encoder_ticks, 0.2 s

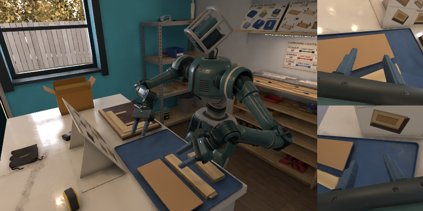R joints 67 22 -74 101 -142 62 58, 546 47 107, 61 45 -66, 44 -88 -19, 54. L joints 14 57 3 104 -96 67 -12, 514 347 132, 61 -50 -61, -48 -85 21, 54. Torso joints 444. Base. Camera 901 834 626, -48 -78 -40, -85 53 -3
2811,2297,1204,3203,437,2758,2709,54,2208,2698,2078,3237,960,2807,1912,54,444,0,0,2048

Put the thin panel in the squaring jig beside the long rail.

2805,2172,1195,3131,344,2845,2836,54,2189,2706,2088,3210,908,2779,1983,54,444,0,0,2048
